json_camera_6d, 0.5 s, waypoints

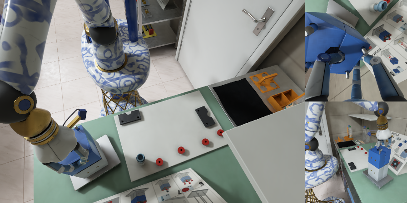R -213 171 456, 11 68 72, 51 58 -63, 10, tips 0 -26 145, 6 4 146, -4 4 147. Base. Camera 1535, 3 -50 -87
{"arm": {"position": [-0.213, 0.171, 0.456], "rotation": [0.851, -0.443, 0.283, 0.513, 0.583, -0.630], "gripper": 0.010, "thumb": [0.000, -0.026, 0.145], "index": [0.006, 0.004, 0.146], "middle": [-0.004, 0.004, 0.147]}, "base": [0.000, 0.000, 0.000]}

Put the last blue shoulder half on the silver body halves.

{"arm": {"position": [-0.214, 0.176, 0.466], "rotation": [0.851, -0.442, 0.284, 0.513, 0.585, -0.629], "gripper": 0.032, "thumb": [0.000, 0.002, 0.131], "index": [-0.026, -0.015, 0.115], "middle": [0.030, -0.017, 0.112]}, "base": [0.000, 0.000, 0.000]}
